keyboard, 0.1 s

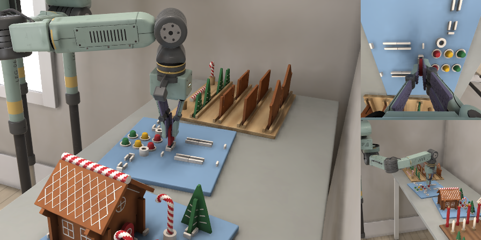R -8 408 875, 2 99 11, -96 -1 30, 7. Base. Camera 474, 1 40 91, 100 -3 0

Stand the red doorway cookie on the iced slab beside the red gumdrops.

> f1 s1
